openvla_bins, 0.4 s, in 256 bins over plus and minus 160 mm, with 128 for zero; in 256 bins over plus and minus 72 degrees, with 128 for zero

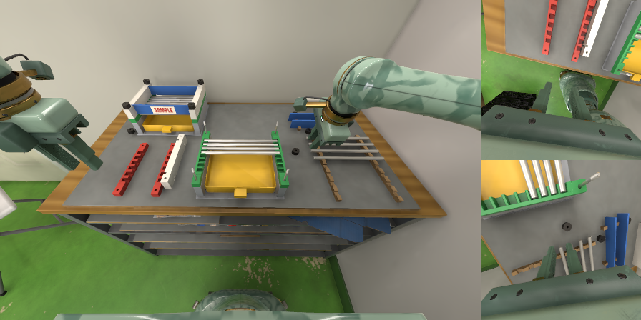R 218 -56 478, 0 39 92, 1 -92 39, 20. L -300 5 304, 0 63 77, 100 0 0, 36. Base. Head 0 50. Camera 456, 0 -64 -77

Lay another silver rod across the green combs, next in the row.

201 125 137 112 128 128 48 128 128 128 128 128 128 83 128 128 128 128 128
